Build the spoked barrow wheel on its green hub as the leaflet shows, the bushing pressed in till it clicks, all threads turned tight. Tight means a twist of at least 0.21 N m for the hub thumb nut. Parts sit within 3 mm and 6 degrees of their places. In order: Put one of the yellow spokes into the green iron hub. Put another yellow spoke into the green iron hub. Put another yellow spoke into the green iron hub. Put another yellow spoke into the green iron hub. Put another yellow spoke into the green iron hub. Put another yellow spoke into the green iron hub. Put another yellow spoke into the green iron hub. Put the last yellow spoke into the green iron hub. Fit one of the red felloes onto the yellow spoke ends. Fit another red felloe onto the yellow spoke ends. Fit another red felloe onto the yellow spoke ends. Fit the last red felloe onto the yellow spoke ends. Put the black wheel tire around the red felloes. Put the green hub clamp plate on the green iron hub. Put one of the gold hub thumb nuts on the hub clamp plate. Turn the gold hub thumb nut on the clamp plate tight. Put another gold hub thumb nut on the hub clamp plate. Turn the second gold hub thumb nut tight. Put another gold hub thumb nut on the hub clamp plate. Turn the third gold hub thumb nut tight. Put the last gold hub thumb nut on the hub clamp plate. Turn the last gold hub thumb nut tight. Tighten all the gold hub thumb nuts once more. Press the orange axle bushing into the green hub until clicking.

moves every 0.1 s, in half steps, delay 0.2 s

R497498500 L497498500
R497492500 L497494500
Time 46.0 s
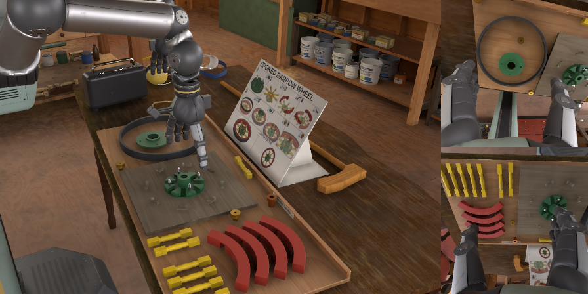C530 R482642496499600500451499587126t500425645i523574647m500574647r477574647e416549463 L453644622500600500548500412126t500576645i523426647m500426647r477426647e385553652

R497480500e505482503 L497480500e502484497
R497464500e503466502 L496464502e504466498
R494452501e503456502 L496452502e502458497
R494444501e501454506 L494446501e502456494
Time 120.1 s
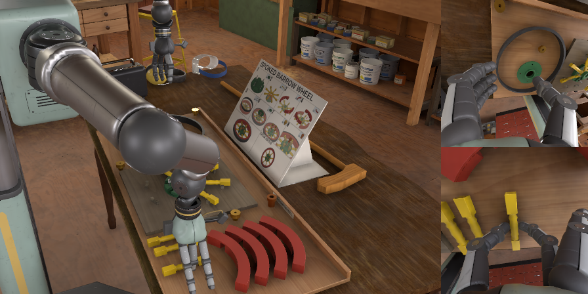C530 R479700459494600498539501408013t500483645i523598633m500514646r477601631e475584401 L448657656503597476544477413064t500542645i523461647m500461647r477461647e377563662

Ri500499501r500498502
hold
R498496499r500501499
R498492499i500499500
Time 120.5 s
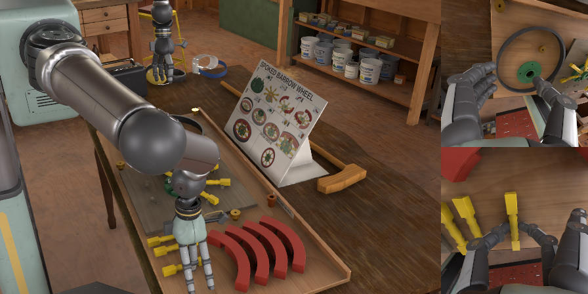C530 R479700458494600498539500408012t500483645i523596635m500513646r477594637e475584401 L448657656503597476544477413064t500542645i523461647m500461647r477461647e377563662

R498482499
R498468499
R496448509500502500500t500503499i500496502m500496499
R489432526500504500500i500496503r500504497
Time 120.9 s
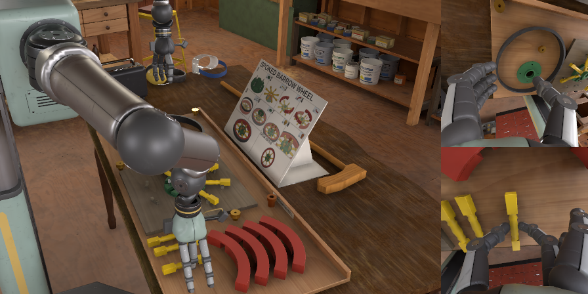C530 R479696458494600498539500408012t500484645i523594636m500513646r477591638e474583399 L449657656503597476544477413064t500542645i523461647m500461647r477461647e377563662

R479434554500508500500
R470450584500512500500
R465470605500514500500
R460486619500516500500
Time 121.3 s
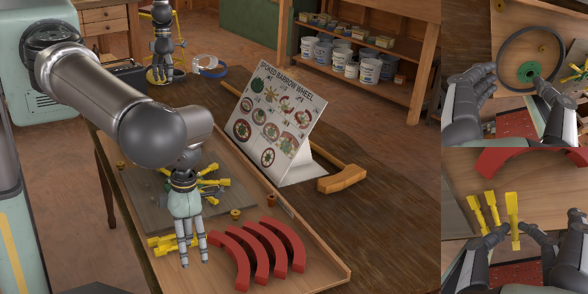C530 R475684470494600498533501406012t500484645i523591638m500513646r477592638e480581405 L448657656503597476544477413064t500542645i523461647m500461647r477461647e377563661

R456496624500518500500
R454500624501518498500t500504499m500495498e585514671
R454500624501518498500i500499500e569494679
R455498622502518501500e541490677
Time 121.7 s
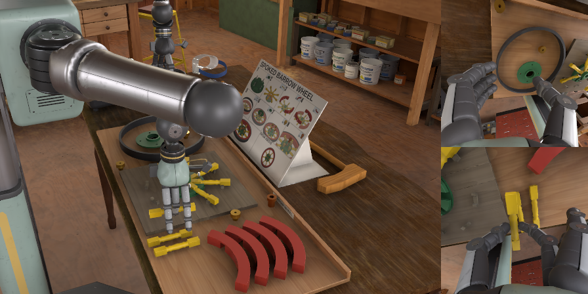C530 R466682496494600499521500402012t500484645i523590639m500513646r477593637e501584438 L449657656503597476544477413064t500542645i523461647m500461647r477461647e377563662

R456498624502518501500e520476676
R455500625503516500500e502484666 Le508494499
R461508614501516498500e489504640
R464522599502514501500
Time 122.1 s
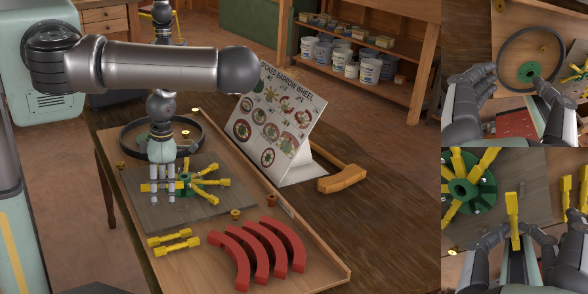C530 R456682524494600499509500400011t500484645i523589639m500513646r477593637e507580476 L448657656503597476544477413064t500542645i523461647m500461647r477461647e376562661

R475532570502510501500
R484536543503506500500
R492532519
R497520505t500503499i500501500r500503498
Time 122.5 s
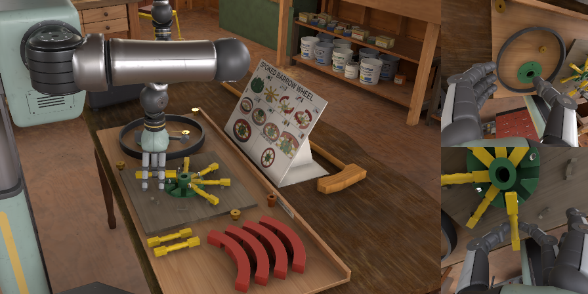C530 R450688541493600500500500400011t500484645i523589639m500513646r477593637e503587494 L448657656503597476544477413064t500542645i523461647m500461647r477461647e376563661

R498510499
R500504497
hold
hold
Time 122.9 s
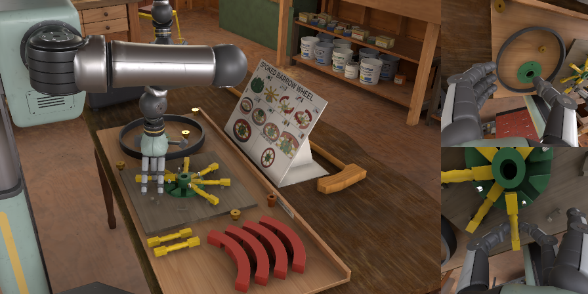C530 R450692542493600500500500400011t500484645i523590639m500513646r477595636e502589495 L448657656503597476544477413064t500542645i523461647m500461647r477461647e376563661

hold
R502504497497500500500 Le510488500
R505510496
R504510498498500499500
R502508497
